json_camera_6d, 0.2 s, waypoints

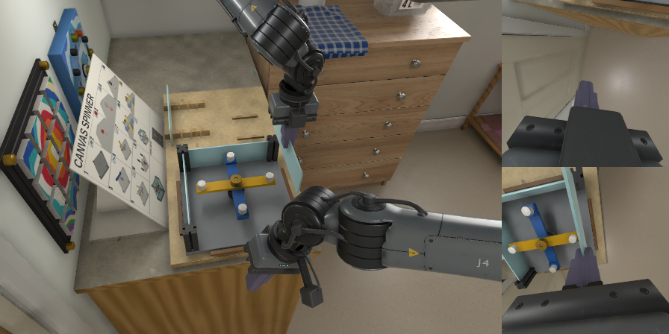R 85 -61 803, -4 66 75, 98 -12 15, 3. L 4 207 630, -40 66 63, 89 14 43, 0. Base. Camera 1572, 4 -67 -74
{"right": {"position": [0.085, -0.061, 0.803], "rotation": [-0.189, -0.738, 0.647, 0.981, -0.117, 0.152], "gripper": 0.003}, "left": {"position": [0.004, 0.207, 0.630], "rotation": [-0.194, -0.739, 0.645, 0.895, 0.136, 0.425], "gripper": 0.000}, "base": [0.000, 0.000, 0.000]}

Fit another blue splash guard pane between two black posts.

{"right": {"position": [0.089, -0.042, 0.819], "rotation": [-0.189, -0.737, 0.649, 0.981, -0.118, 0.152], "gripper": 0.000}, "left": {"position": [0.004, 0.207, 0.630], "rotation": [-0.194, -0.740, 0.644, 0.895, 0.136, 0.426], "gripper": 0.000}, "base": [0.000, 0.000, 0.000]}
